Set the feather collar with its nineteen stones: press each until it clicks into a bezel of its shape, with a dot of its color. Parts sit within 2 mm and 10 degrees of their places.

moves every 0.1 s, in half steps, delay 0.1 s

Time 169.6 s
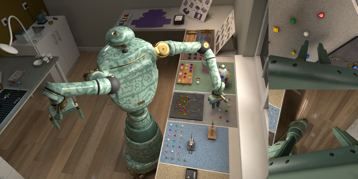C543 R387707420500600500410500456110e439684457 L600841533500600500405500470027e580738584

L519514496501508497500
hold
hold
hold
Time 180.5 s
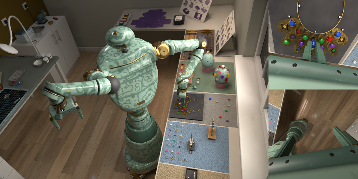C543 R387707420500600500410500456110e439684457 L541838554500600500473500404011e578735595

L500526500500506500500e501516486
L498530501
L500522500
L498518501
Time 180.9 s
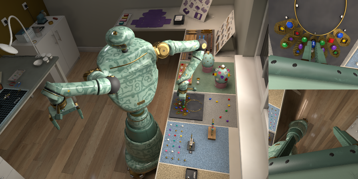C543 R387707420500600500410500456110e439684457 L541842554500600500471500404011e578738593

L500516500
L500514500
L501514502
L501514502
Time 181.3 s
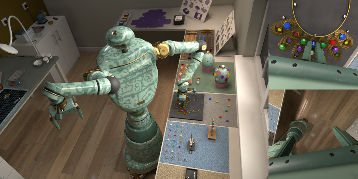C543 R387707420500600500410500456110e439684457 L541845554500600500471500404011e578740592

hold
L500506500
L500498500
L500496500
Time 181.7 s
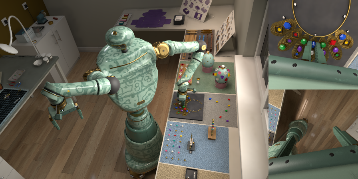C543 R387707420500600500410500456110e439685457 L541845554500600500471500404012e578740592

hold
hold
L500496500500500500510
L500496500500500500504
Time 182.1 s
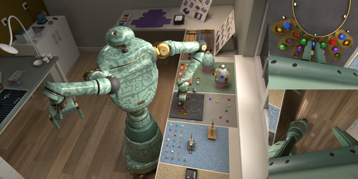C543 R387707420500600500410500456110e439684457 L541845554500600500471500404011e578740592

hold
hold
L501492502
L501480502
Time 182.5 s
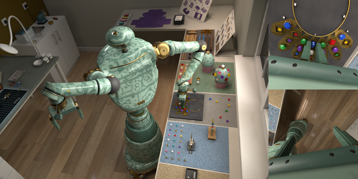C543 R387707420500600500410500456110e439684457 L541844554500600500471500404015e578739592

L507474496500498500500
L516478488500492500500
L539482475500482500511
L564486462500472500500
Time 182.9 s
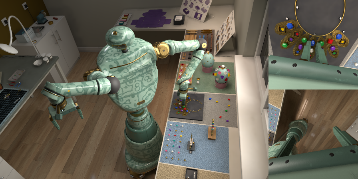C543 R387707420500600500410500456110e439684457 L542840554500600500472500404015e578736593

L583490451500464500500
L592492443500458500500
L594494440500456500500
L596498438500456500500
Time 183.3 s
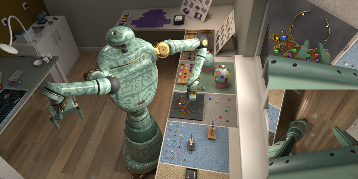C543 R387707420500600500410500456110e439684457 L558838544500600500497500400026e579733592

L597502440499456498500
L595504441499456498500
L595508441499456498500
L595512441500458500500
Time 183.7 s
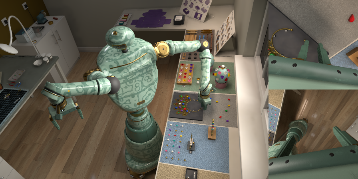C543 R387707420500600500410500456110e439684457 L578838531500600500529500404026e580736587

L592514443500460500500
L582516449499464498500
L564518462499470498500
L543520475501480497500
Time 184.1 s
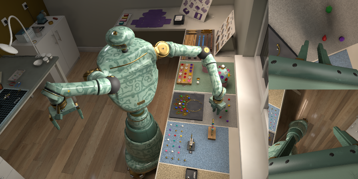C543 R387707420500600500410500456110e439684457 L597841520499600500555500417026e580744576

L523516488501490497500
L510508497
hold
hold
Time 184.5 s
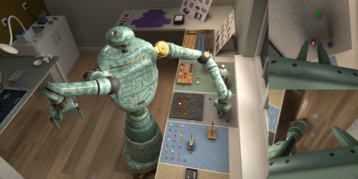C543 R387707420500600500410500456110e439684457 L603844516500600500563500423026e579748571

hold
L498508501500504500497e502500492
L499518498500508500497
L499518498
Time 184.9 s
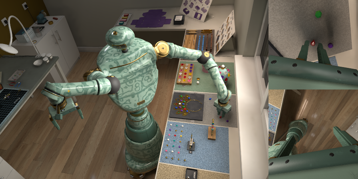C543 R387707420500600500410500456110e439684457 L603844516500600500562500422023e579747570

L498514501
L501508502
L500504500
hold
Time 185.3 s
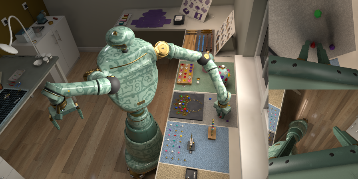C543 R387707420500600500410500456110e439684457 L603848516500600500560500420023e579749569

L498500501
L498500501500502500477
hold
L500500500500500500500
hold
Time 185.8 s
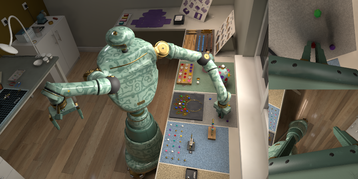C543 R387707420500600500410500456110e439684457 L603848516500600500560500420014e578749569

L500498500
L500486500
L498474501
L486472508500504500500
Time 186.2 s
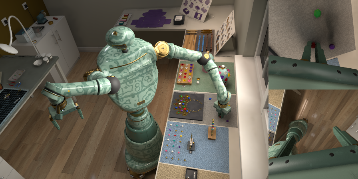C543 R387707420500600500410500456110e439684457 L603846516500600500560500420013e579749569

L471476517500510500500
L447478532500520500500
L424478545500526500500
L406478553501532502500
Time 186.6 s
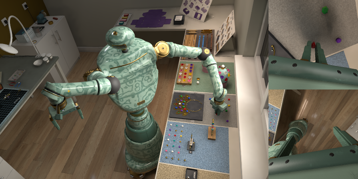C543 R387707420500600500410500456110e439684457 L595841520501600500552499414013e580744575

L399478557501534502500
L397482558501536502500
L397484558501536502500
L398488556501534502500
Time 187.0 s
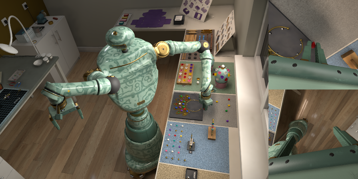C543 R387707420500600500410500456110e439684457 L575837532501600500529500404013e580736586

L399490557501534502500
L399492557501536502500
L399494557500536500500
L399498557500534500500
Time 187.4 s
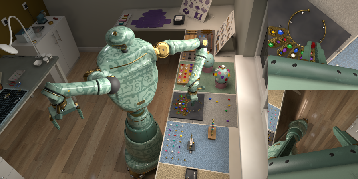C543 R387707420500600500410500456110e439684457 L554835543501600500504500400013e579733592

L400500555501534502500
L408502550501532502500
L423506543498526501500
L445510533500518500500
